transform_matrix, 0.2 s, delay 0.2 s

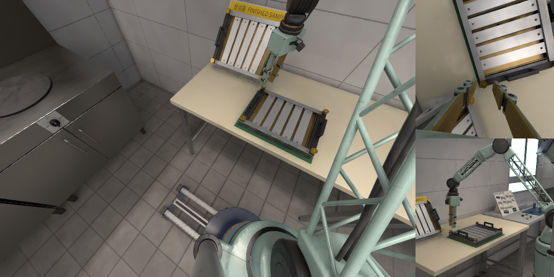R 802 195 117, 1 1 -100, -83 56 -1, 51. Base. Camera 43 236 634, 47 20 -86, 39 -92 0
matrix: -0.564 -0.826 0.012 0.802 -0.826 0.564 0.007 0.195 -0.013 -0.006 -1.000 0.117; gripper: 0.051
base: 0.000 0.000 0.000

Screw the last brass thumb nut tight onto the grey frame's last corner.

matrix: -0.565 -0.825 0.006 0.779 -0.825 0.565 0.005 0.175 -0.008 -0.002 -1.000 0.190; gripper: 0.070
